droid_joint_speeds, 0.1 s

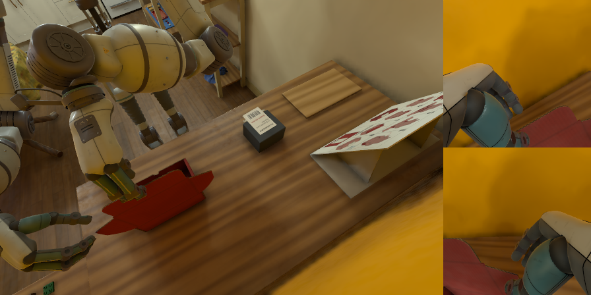R joints 23 30 0 101 63 -67 25, 691 -263 212, 3 71 -70, 100 -5 -1, 34, tips 21 31 153, 30 85 154, 5 85 155. L joints 56 11 -50 107 8 -97 50, 696 -93 311, 18 0 -98, -98 4 -18, 34, tips 21 -31 153, 30 -85 155, 6 -85 154. Torso joints 560. Base. Camera 952 35 688, -49 18 -85, 50 86 -11

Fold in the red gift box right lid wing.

[-0.03, -0.08, -0.07, -0.05, -0.08, 0.10, -0.03, 0.72, 0.000, 0.000, 0.000, 0.000, 0.000, 0.000, 0.000, 0.000, 0.000, -0.09, 0.02, -0.04, -0.02, -0.07, 0.09, 0.02, 0.72, 0.000, 0.000, 0.000, 0.000, 0.000, 0.000, 0.000, 0.000, 0.000, 0.000, 0.000, 0.000, 0.00]
